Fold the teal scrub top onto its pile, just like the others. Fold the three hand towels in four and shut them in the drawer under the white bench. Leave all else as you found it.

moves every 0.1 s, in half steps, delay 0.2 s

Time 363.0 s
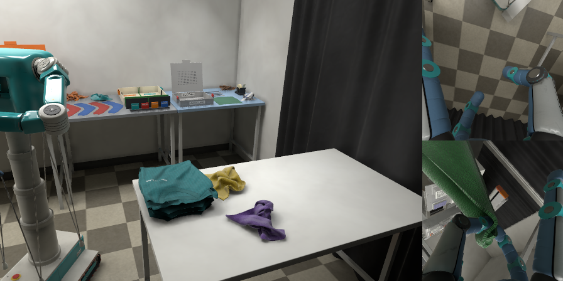C523 R200535494482542411492409459002t500491621i585500617m500506619r425500622e149549555 L284646505500600500520500598039t500527623i595500610m500474623r406500611e355596519

L499498498 B478439385
B478437387
B478435390
B479432393
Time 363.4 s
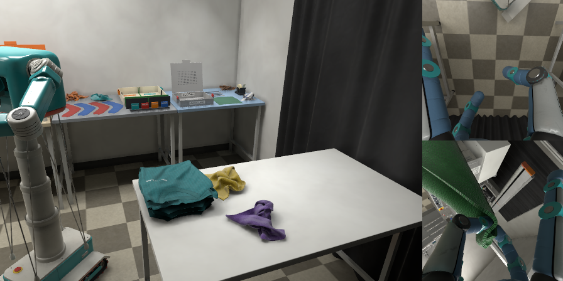C523 R178535520461542418482409462002t500491621i585500617m500506619r425500622e144550592 L263646510500600500543500590039t500527623i595500610m500474623r406500611e335596506

B480431395
B480429397
B480427401
B481425407
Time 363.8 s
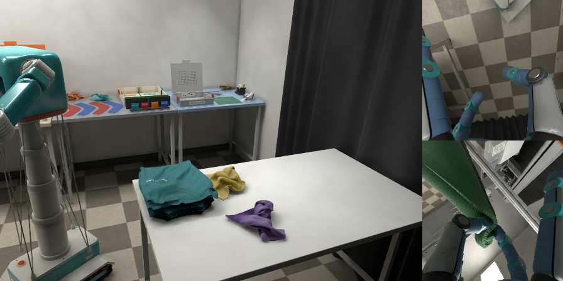C523 R164535547443542429474409467001t500491621i585500617m500506619r425500622e147550624 L244646518500600500562500578039t500527623i595500610m500474623r406500611e314596498

B482423412
B483422416
L500498500 B485420421
B486419428
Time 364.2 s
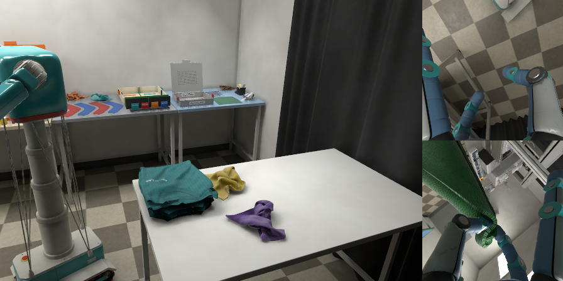C523 R157535570432542440468409472001t500491621i585500617m500506619r425500622e154549649 L231646528500600500575500566039t500527623i595500610m500474623r406500611e296596496

B487417435
B489416441
L503498499500498500500 B491415447
R499496502 B493413462
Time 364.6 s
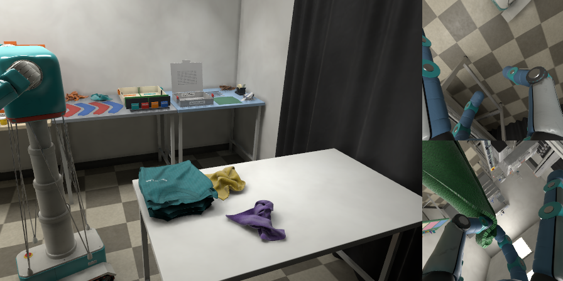C523 R154535586425542449465409476001t500491621i585500617m500505619r425500622e161550665 L223646535500600500583500556039t500527623i595500610m500474623r406500611e283596495

R496500500 B498411498
R501500492500498500500
R510494491 L508498495
hold
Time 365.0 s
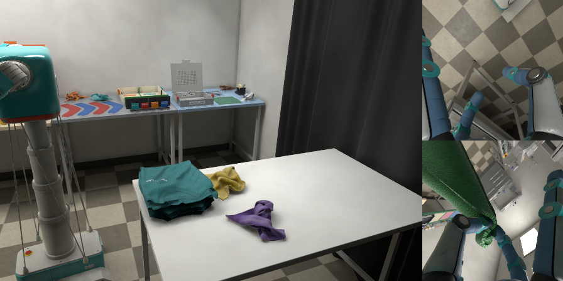C523 R149536598420542457463409480001t500491621i585500617m500505618r425500622e165550676 L211646540500600500588500548039t500527623i595500610m500474623r406500611e268596494

hold
hold
R494500504 L495498502
hold
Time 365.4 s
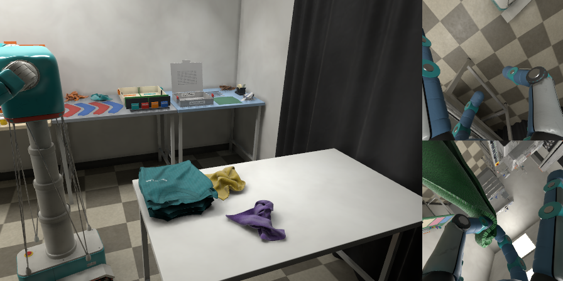C523 R152535596421542455464409479001t500491621i585500617m500505618r425500622e163549671 L216646539500600501586500550039t500527623i595500610m500474623r406500611e276596495

hold
R507496492 L506498496
hold
R506494507 L502496505 B501503474
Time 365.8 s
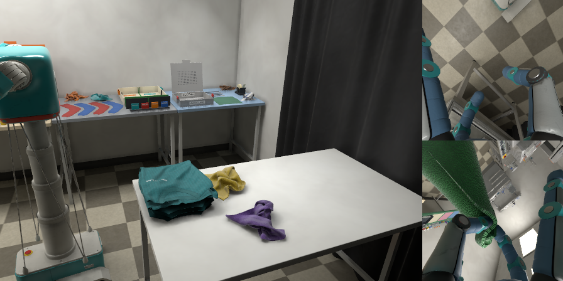C523 R151536589424542451465409477001t500491621i585500617m500505618r425500622e162550671 L219646536500600500584499555039t500527623i595500610m500474623r406500611e275596495

R493496528500506500500 L484494514500504500500
R476506529 L472500513501508498500
R492502508500504500500 L485502500500504500500
R524488495499500502500 L521494496499498502500
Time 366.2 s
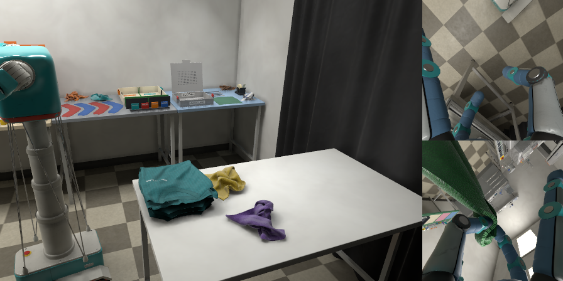C523 R145536600420543458462410480001t500491621i585500617m500505618r425500622e162550677 L208646541501600501588499547039t500527623i595500610m500474623r406500611e266596496

R524490484499496502500 L527492492499496502500
R502500479500494500500 L511498489500496500500
R490504483 L499502491
L501498496500498500500
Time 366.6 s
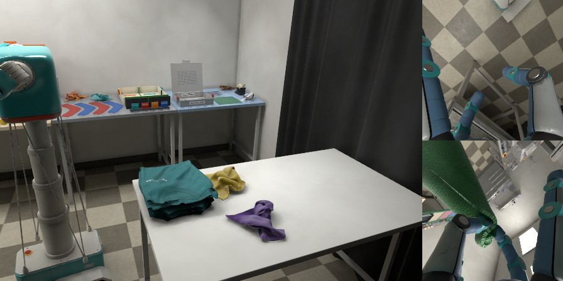C523 R150535599420542457464409480001t500491621i585500617m500505618r425500622e164550676 L212645541500600500588500548039t500527623i595500610m500474623r406500611e268596495

hold
R509492504 L507496503
R502496501 L502498501
hold
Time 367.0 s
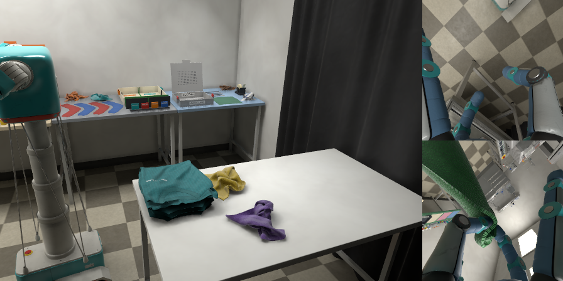C523 R150535598420542456464409479001t500491621i585500617m500505618r425500622e164550676 L213645540500600500587500549039t500527623i595500610m500474623r406500611e269596495

hold
hold
hold
R503496503
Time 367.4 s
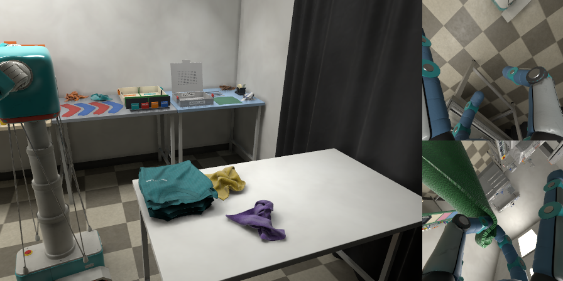C523 R149535597421542456464409479001t500491621i585500617m500505618r425500622e164550675 L213646540500600501587500549039t500527623i595500610m500474623r406500611e270596495

R499498502
hold
hold
L501496503
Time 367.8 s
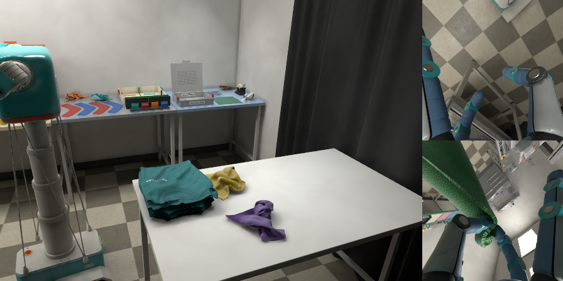C523 R149535597421542456464409479001t500491621i585500617m500505618r425500622e164550675 L213646540500600500587500549039t500527623i595500610m500474623r406500611e270596495

hold
hold
L502498501
hold
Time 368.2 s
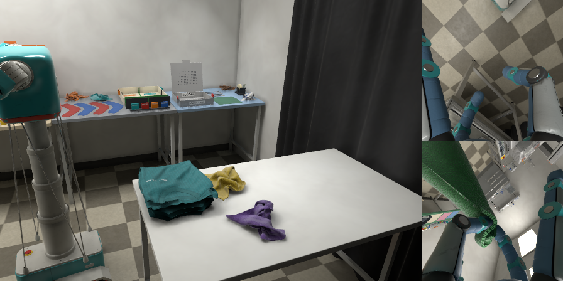C523 R149535597421542456464409479001t500491621i585500617m500505618r425500622e164550675 L213646540500600500587500549039t500527623i595500610m500474623r406500611e269596495

hold
hold
hold
hold
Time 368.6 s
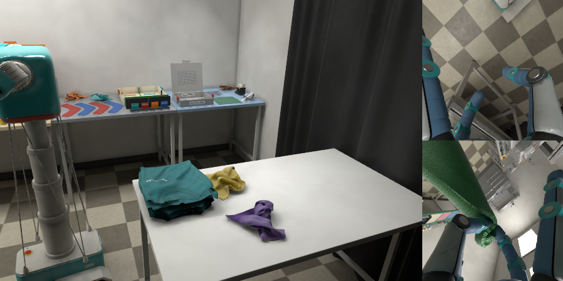C523 R149535597421542456464409479001t500491621i585500617m500505618r425500622e164550675 L213646540500600500587500549039t500527623i595500610m500474623r406500611e270596495

hold
hold
hold
hold
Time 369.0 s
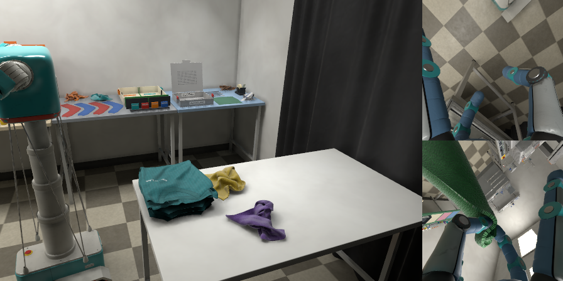C523 R149535597421542456464409479001t500491621i585500617m500505618r425500622e164550675 L213646540500600500587500549039t500527623i595500610m500474623r406500611e270596495

hold
R500496506 L500498506
B499503500
B496503500
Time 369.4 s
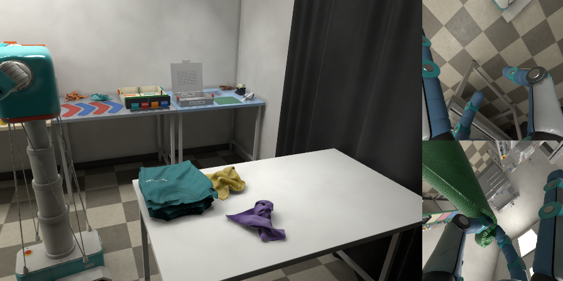C523 R149535597421542456464409479001t500491621i585500617m500505618r425500622e164550676 L213646540500600501587500549039t500527623i595500610m500474623r406500611e269596495

L502496501 B492503500
R507496503 B487503500
B483502502
B480502505
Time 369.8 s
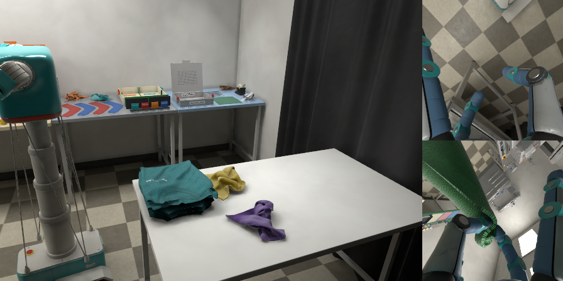C523 R152535600420542457463409479001t500491621i585500617m500505618r425500622e167550679 L214646542500600501588500548039t500527623i595500610m500474623r406500611e271596497

B476501506
B472501508
B468501509
B464500509
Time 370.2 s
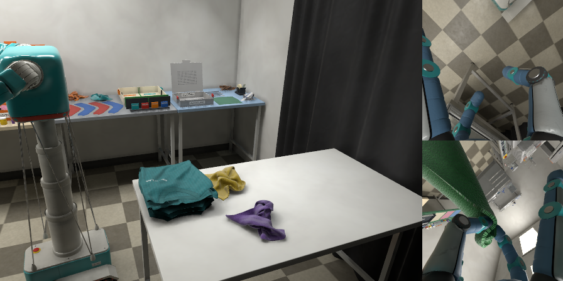C523 R161535606420542457463409480001t500491621i585500617m500505618r425500622e177550684 L223646547500600501588500548039t500527623i595500610m500474623r406500611e279596501

B461500510
B457500510
B454499510
B450499510
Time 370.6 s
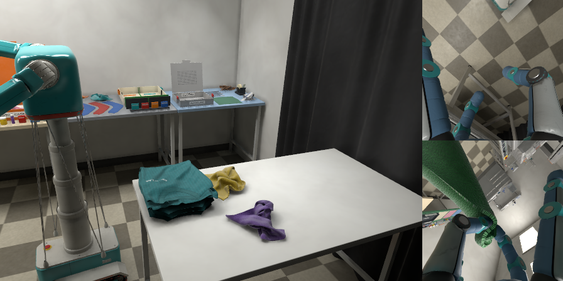C523 R176535614420542457463409480001t500491621i585500617m500505618r425500622e192550692 L238646555500600500588500548039t500527623i595500610m500474623r406500611e294596509

B447499509
B444498508
B442498508
B440498507
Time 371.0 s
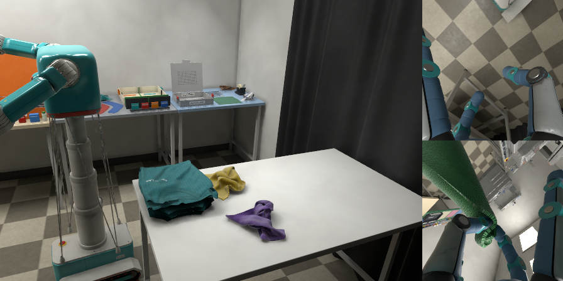C523 R196535623420542457463409480001t500491621i585500617m500505618r425500622e212550701 L259646565500600500588500548039t500527623i595500610m500474623r406500611e315596519

B437498506
B434498504
B432498502
B431498502
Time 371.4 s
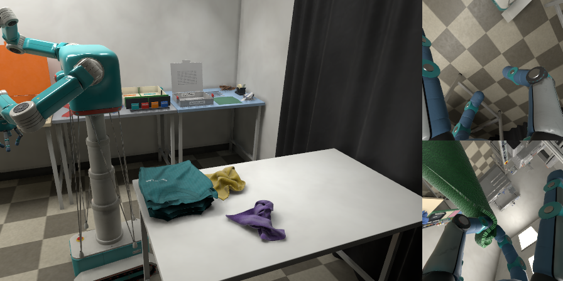C523 R220535634420542456463409479001t500491621i585500617m500505618r425500622e235550713 L283646577500600501587500549039t500527623i595500610m500474623r406500611e340596531

B429498501
B428499499
B426499498
B425499498
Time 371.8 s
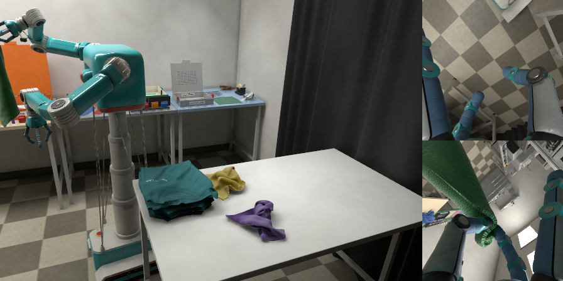C523 R247535647421542456464409479001t500491621i585500617m500505618r425500622e262550726 L311646590500600501587500549039t500527623i595500610m500474623r406500611e368596545

B424499498
B425499498
B423499498
B423500498
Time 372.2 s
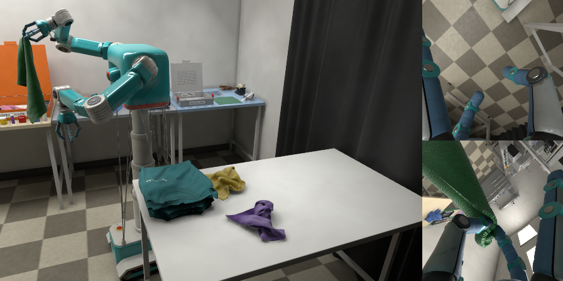C523 R280535664421542456464409479001t500491621i585500617m500505618r425500622e291550741 L343646607500600501587500549039t500527623i595500610m500474623r406500611e397596560

B423500498
B423500498
B424500498
B424500498
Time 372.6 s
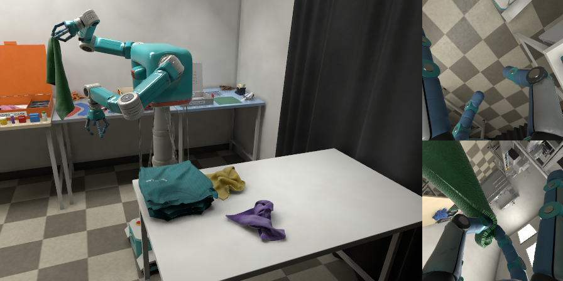C523 R306535678421542456464409479001t500491621i585500617m500505618r425500622e320550756 L369646621500600500587500549039t500527623i595500610m500474623r406500611e426596576

B425500498
B427500498
B428500498
B429501498
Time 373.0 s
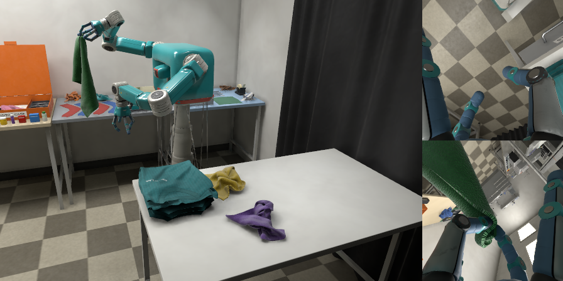C523 R338535695421542456464409479001t500491621i585500617m500505618r425500622e349550771 L401646638500600500587500549039t500527623i595500610m500474623r406500611e454596590

B431501498
B432500499
B434500500
B437500500
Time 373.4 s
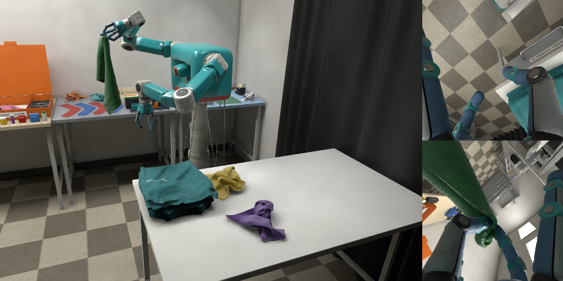C523 R361535707420542456464409479001t500491621i585500617m500505618r425500622e376550786 L424646650500600500587500549039t500527623i595500610m500474623r406500611e481596604

B439500500
B442500500
B445500500
B448500500
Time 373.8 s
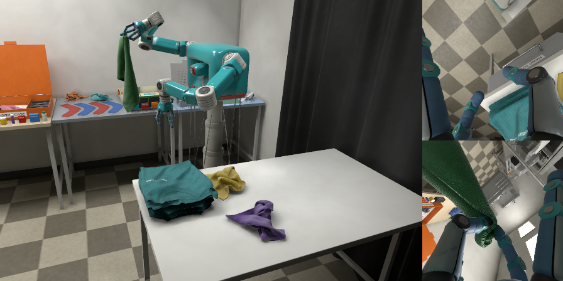C523 R385535720420542456464409479001t500491621i585500617m500505618r425500622e399550798 L448646662500600500587500549039t500527623i595500610m500474623r406500611e504596616

B451500500
B454500500
B458500500
B461500500
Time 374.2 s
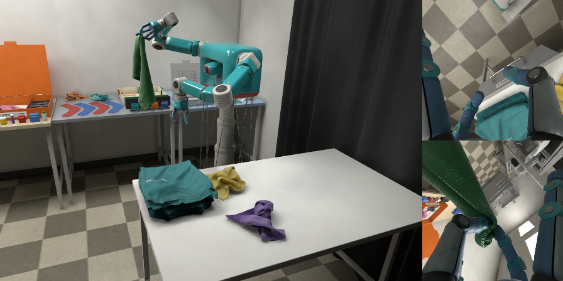C523 R404535729420542456464409479001t500491621i585500617m500505618r425500622e419550808 L467646672500600500587500549039t500527623i595500610m500474623r406500611e523596626

B464500500
B468500500
B472500500
B475500500
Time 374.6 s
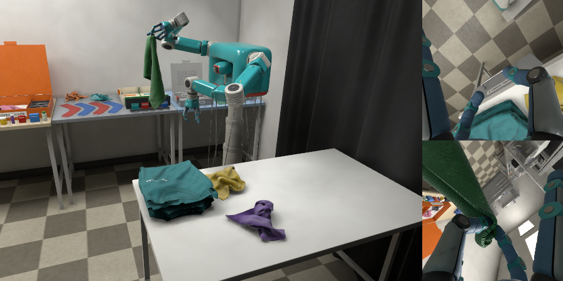C523 R419535737420542456464409479001t500491621i585500617m500505618r425500622e432550815 L482646680500600500587500549039t500527623i595500610m500474623r406500611e537596633

B479500500
B483500500
B487500500
B492500500
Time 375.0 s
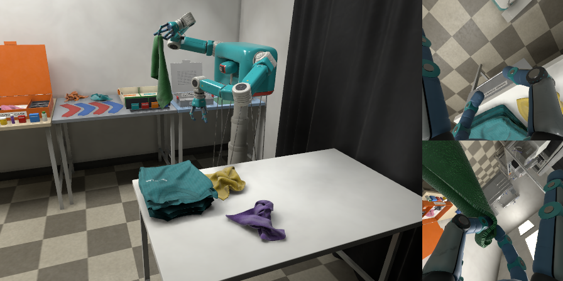C523 R426535741420542456464409479001t500491621i585500617m500505618r425500622e441550819 L489645683500600500587500549039t500527623i595500610m500474623r406500611e545596638

B496500500
hold
hold
hold
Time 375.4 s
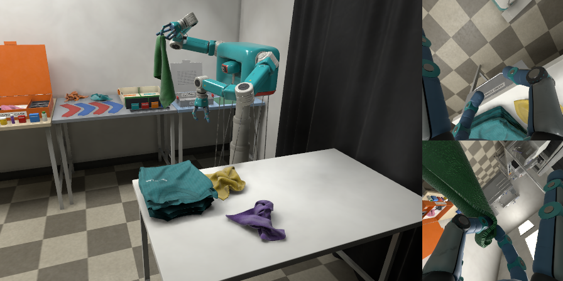C523 R428535742420542456464409479001t500491621i585500617m500505618r425500622e443550820 L491646684500600500587500549039t500527623i595500610m500474623r406500611e548596639

hold
hold
hold
hold
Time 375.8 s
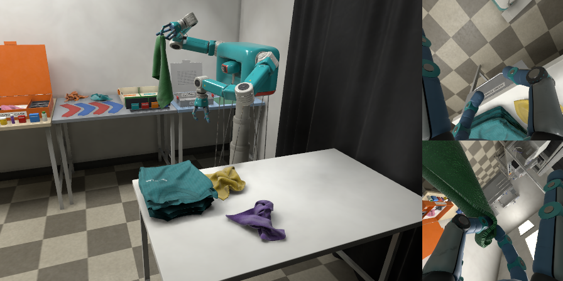C523 R428535742420542456464409479001t500491621i585500617m500505618r425500622e443550820 L491646684500600500587500549039t500527623i595500610m500474623r406500611e547596639

hold
hold
hold
hold
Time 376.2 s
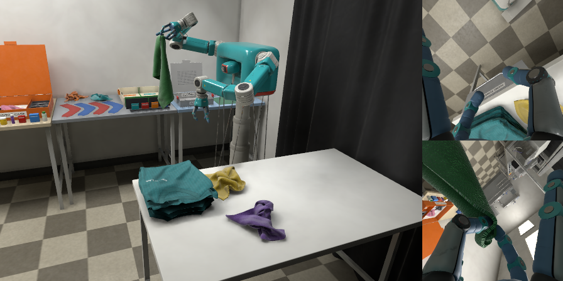C523 R428535742420542456464409479001t500491621i585500617m500505618r425500622e443550820 L491646684500600500587500549039t500527623i595500610m500474623r406500611e547596639

hold
hold
hold
hold
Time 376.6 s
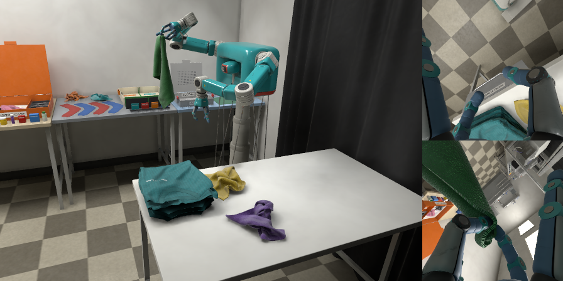C523 R428535742420542456464409479001t500491621i585500617m500505618r425500622e443550820 L491646684500600500587500549039t500527623i595500610m500474623r406500611e547596639

hold
hold
hold
hold
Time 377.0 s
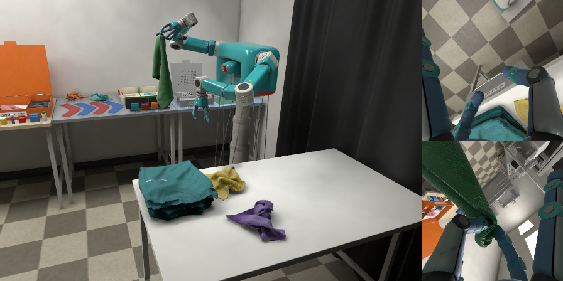C523 R428535742420542456464409479001t500491621i585500617m500505618r425500622e443550820 L491646684500600500587500549039t500527623i595500610m500474623r406500611e547596639

hold
hold
hold
hold
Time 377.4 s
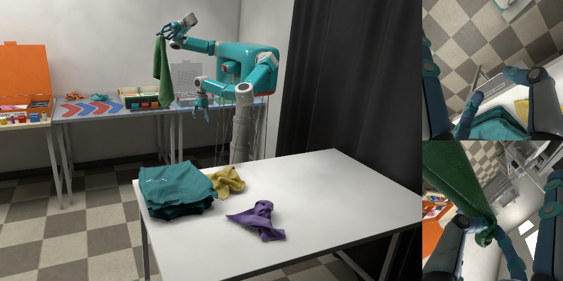C523 R428535742420542456464409479001t500491621i585500617m500505618r425500622e443550820 L491646684500600500587500549039t500527623i595500610m500474623r406500611e547596639

hold
hold
hold
hold
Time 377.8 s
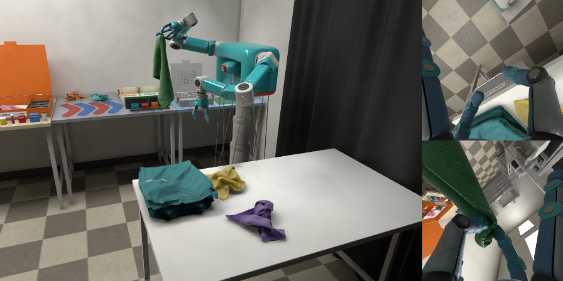C523 R428535742420542456464409479001t500491621i585500617m500505618r425500622e443550820 L491646684500600500587500549039t500527623i595500610m500474623r406500611e547596639

hold
hold
hold
hold
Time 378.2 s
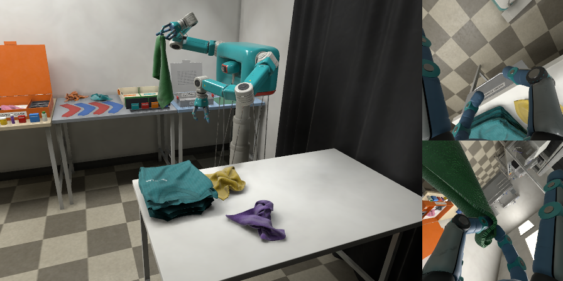C523 R428535742420542456464409479001t500491621i585500617m500505618r425500622e443550820 L491646684500600500587500549039t500527623i595500610m500474623r406500611e547596639

hold
hold
hold
hold
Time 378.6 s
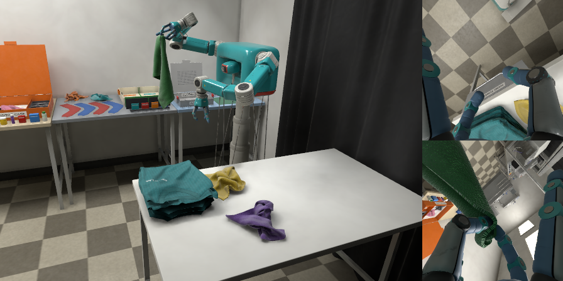C523 R428535742420542456464409479001t500491621i585500617m500505618r425500622e443550820 L491646684500600500587500549039t500527623i595500610m500474623r406500611e547596639

hold
hold
hold
hold
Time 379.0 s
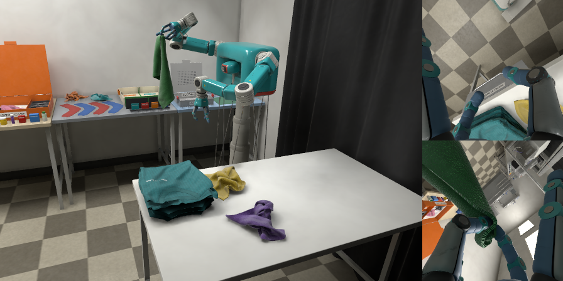C523 R428535742420542456464409479001t500491621i585500617m500505618r425500622e443550820 L491646684500600500587500549039t500527623i595500610m500474623r406500611e547596639

hold
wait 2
B500500502
B501500507
B502500515
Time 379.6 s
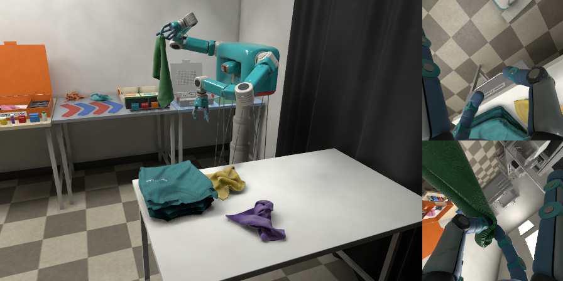C523 R428535742420542456464409479001t500491621i585500617m500505618r425500622e443550820 L491646684500600500587500549039t500527623i595500610m500474623r406500611e547596639

B502500523
R504496500 B503501530
L504496500 B504502536
B506504541
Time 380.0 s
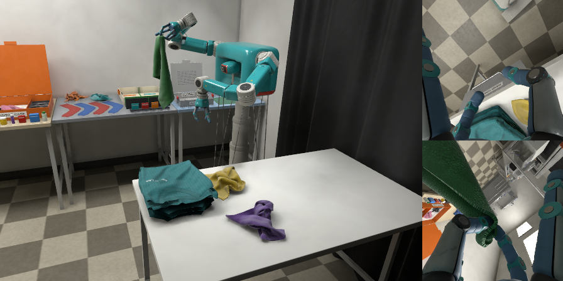C523 R428535734423542452465409477001t500491621i585500617m500505618r425500622e438550813 L495646680500600500584500554039t500527623i595500610m500474623r406500611e554596638

R499500497 B507505547
B507506551
R501498498 B507508553
B508510556
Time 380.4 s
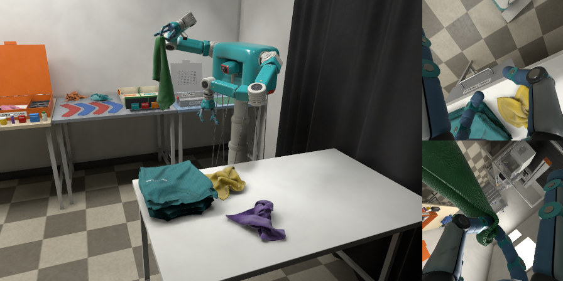C523 R431535717430542442468409473001t500491621i585500617m500505619r425500622e430550794 L504646672500600500577500564039t500527623i595500610m500474623r406500611e570596638

B509512559
R500498497 L501500498 B510514563
B512516568
B513519568
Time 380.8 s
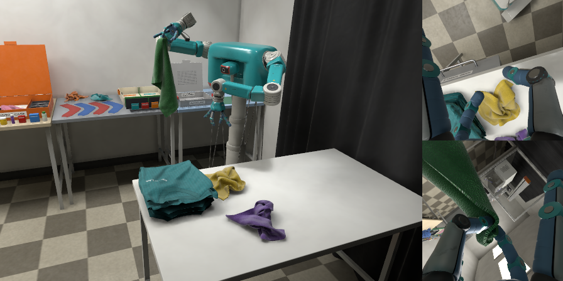C523 R439535693442542430474409467001t500491621i585500617m500506619r425500622e423550767 L519645663500600500563500578039t500527623i595500610m500474623r406500611e591596643

B514521564
B514524562
B514526563
B514528563
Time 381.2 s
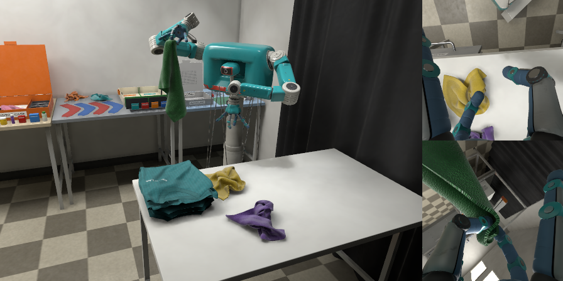C523 R456535664462542418483409462001t500491621i585500617m500506619r425500622e421550730 L541646655499600500541500591039t500527623i595500610m500474623r406500611e616596653

L502498499 B514531563
R502498499 B514533563
B513536561
B512538558
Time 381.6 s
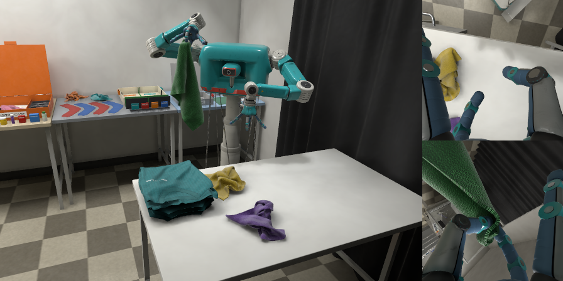C523 R478535638483542411493409459001t500491621i585500617m500506619r425500622e428550694 L562646651500600500517500598039t500527623i595500610m500474623r406500611e636596668

B511541555
B510544552
B510546549
B509548546
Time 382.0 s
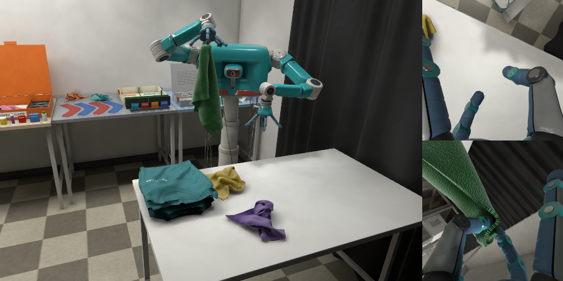C523 R507535618507542409504409458001t500491621i585500617m500506619r425500622e442550663 L585646652499600500492500600039t500527623i595500610m500474623r406500611e650596685

B508550541
B507553536
B506555529
B504557523
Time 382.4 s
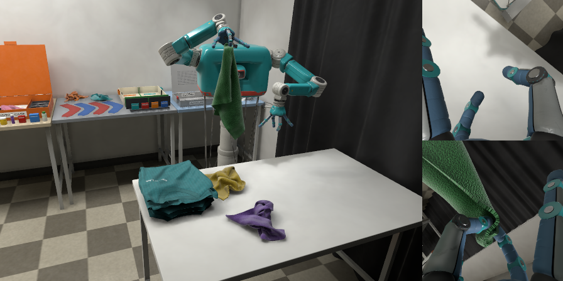C523 R531535608524542412511409460001t500491621i585500617m500506619r425500622e458550640 L602646656499600500473500596039t500527623i595500610m500474623r406500611e659596700

B503559517
B501560510
B500562504
B499563498
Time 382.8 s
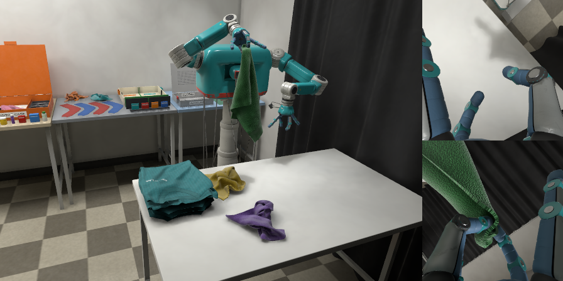C523 R547535603534542416516409461001t500491621i585500617m500506619r425500622e471550627 L611646659499600500462500592039t500527623i595500610m500474623r406500611e663596710

L499496504 B498564492
hold
R493496504
hold
